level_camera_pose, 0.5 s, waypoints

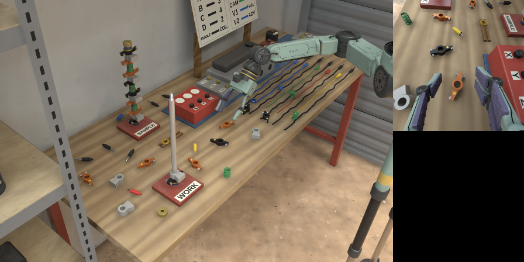R 125 885 1279, -47 76 -44, -74 -7 67, 64. Base. Camera 1674, 0 61 79, 100 0 0
R531721570453576456426493567064 B500500500

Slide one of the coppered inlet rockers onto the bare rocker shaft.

R531731570453577456426493567042
